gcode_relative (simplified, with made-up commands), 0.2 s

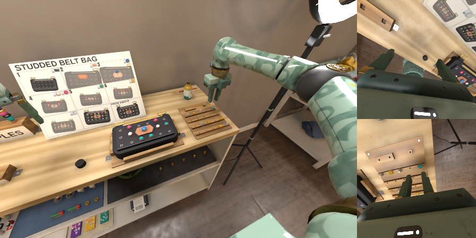R 591 -372 926, -1 1 -100, -1 -100 -1, 25. L 563 308 1021, 0 0 -100, 35 -94 0, 110. Base. Camera 184 -31 1281, 67 -27 -70, -37 -93 0

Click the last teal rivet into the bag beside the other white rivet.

T1 G91 G1 X2.7 Y-8.6 Z-22.2
